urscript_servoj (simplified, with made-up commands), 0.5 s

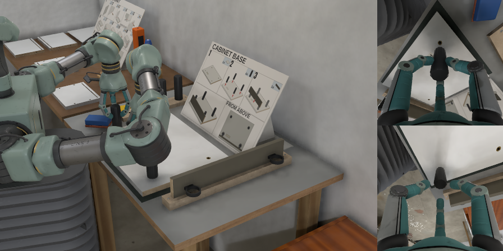R joints 100 24 -71 109 -127 139 -112, 414 -80 155, 0 0 -100, 85 -52 0, 46, tips 0 -31 147, 26 16 146, -26 15 146. L joints 94 46 -65 134 -120 137 135, 335 196 117, 0 -1 -100, -7 100 -1, 27, tips 0 20 145, 19 -11 146, -19 -11 146. Torso joints 261. Base. Camera 286 -1339 858, 17 87 -47, 98 -20 -3
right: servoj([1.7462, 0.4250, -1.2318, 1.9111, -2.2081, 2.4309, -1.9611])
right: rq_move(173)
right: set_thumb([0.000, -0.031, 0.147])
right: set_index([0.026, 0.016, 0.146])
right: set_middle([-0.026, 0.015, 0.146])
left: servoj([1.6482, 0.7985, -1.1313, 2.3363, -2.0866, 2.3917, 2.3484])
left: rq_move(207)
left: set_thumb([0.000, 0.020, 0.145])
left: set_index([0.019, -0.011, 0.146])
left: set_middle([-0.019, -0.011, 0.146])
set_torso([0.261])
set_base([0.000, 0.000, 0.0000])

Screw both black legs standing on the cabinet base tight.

right: servoj([1.6605, 0.4332, -1.2548, 1.9629, -2.2475, 2.3685, -1.9049])
right: rq_move(172)
right: set_middle([-0.027, 0.016, 0.146])
left: servoj([1.6195, 0.8306, -1.0965, 2.4085, -2.0650, 2.3881, 2.3893])
left: rq_move(233)
left: set_thumb([0.000, 0.000, 0.135])
left: set_index([-0.007, 0.003, 0.129])
left: set_middle([0.007, 0.004, 0.129])
set_base([0.000, 0.000, 0.0002])
